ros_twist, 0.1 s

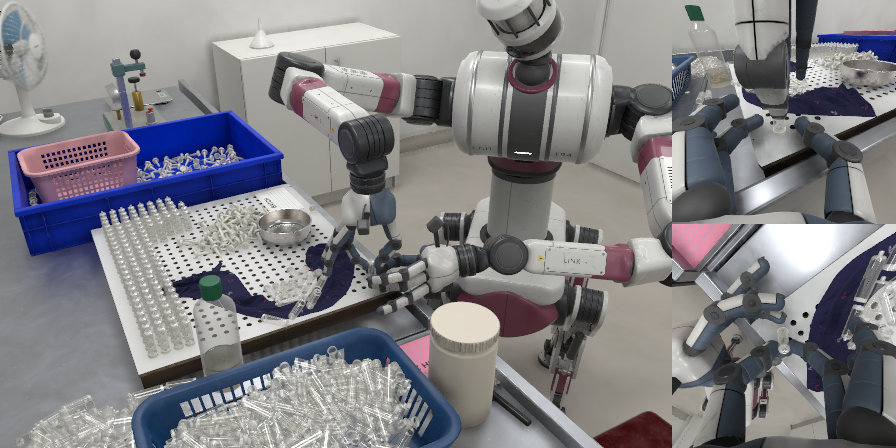R 691 -231 82, -1 2 -100, 24 -97 -3, 6, tips 0 -13 144, 23 77 145, 0 11 146, -23 85 142. L 684 -222 49, 34 -93 -14, -94 -33 -11, 36, tips 0 22 145, 23 -58 147, 0 -32 147, -23 -88 140. Camera 1611 30 676, -83 -29 -48, -31 95 -4

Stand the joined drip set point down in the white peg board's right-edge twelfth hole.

right_twist: {linear: {x: -0.002, y: 0.008, z: -0.009}, angular: {x: -0.22, y: -0.05, z: -0.01}}
right_gripper: {position: 0.000}
right_thumb: {thumb_x: 0.000, thumb_y: 0.000, thumb_z: 0.000}
right_index: {index_x: 0.000, index_y: 0.000, index_z: 0.000}
right_middle: {middle_x: 0.000, middle_y: 0.000, middle_z: 0.000}
right_ring: {ring_x: 0.000, ring_y: 0.000, ring_z: 0.000}
left_twist: {linear: {x: 0.000, y: 0.000, z: 0.000}, angular: {x: 0.00, y: 0.00, z: 0.00}}
left_gripper: {position: 0.036}
left_thumb: {thumb_x: 0.000, thumb_y: 0.000, thumb_z: 0.000}
left_index: {index_x: 0.000, index_y: 0.000, index_z: 0.000}
left_middle: {middle_x: 0.000, middle_y: 0.000, middle_z: 0.000}
left_ring: {ring_x: 0.000, ring_y: 0.000, ring_z: 0.000}
